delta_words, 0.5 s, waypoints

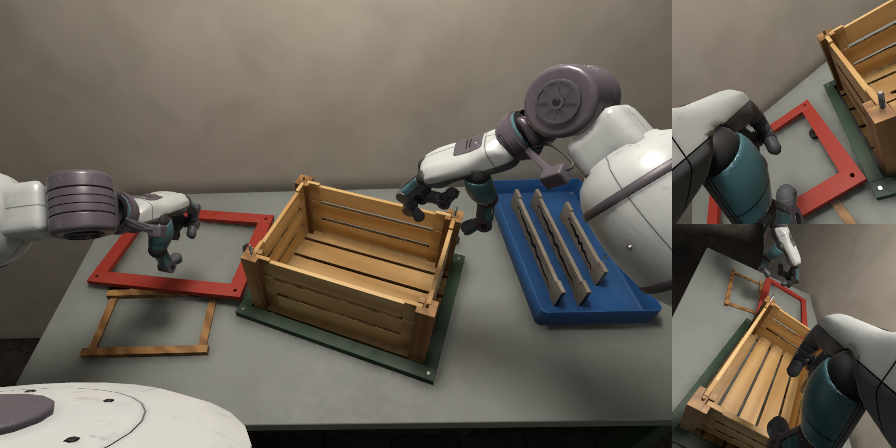R 151 482 478, 0 100 1, -92 0 38, 35, tips 23 20 140, 23 97 142, 9 54 93. L -311 602 544, 2 100 2, -20 2 -98, 26, tips 24 -26 134, 25 -90 136, 9 -54 93. Base. Camera 764, -2 71 71, 100 3 0

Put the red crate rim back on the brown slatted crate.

R right 1 open 1t500499501i500499501m500500500 L left 92 down 110 away 24 tipnear 4 ccw 2 open 1t500501499i500500500m500500500 B500500500
